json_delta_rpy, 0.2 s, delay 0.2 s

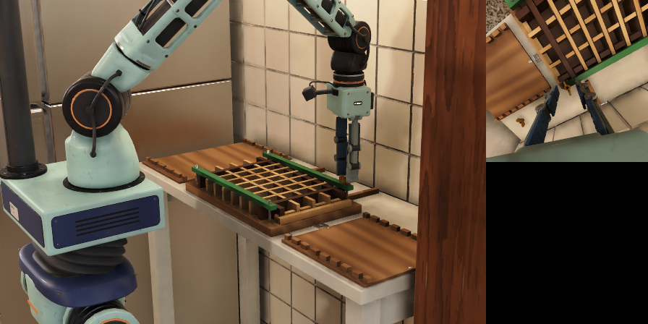R 545 -73 89, -1 0 -100, 27 96 0, 42. Base. Camera -465 -1295 590, 50 81 -29, 85 -53 -3

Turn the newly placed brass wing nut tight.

{"arm": {"position": {"x": 0.0, "y": 0.1, "z": 0.0}, "rotation": {"roll": 0.0, "pitch": 0.0, "yaw": -23.5}, "grip": 0.00}}
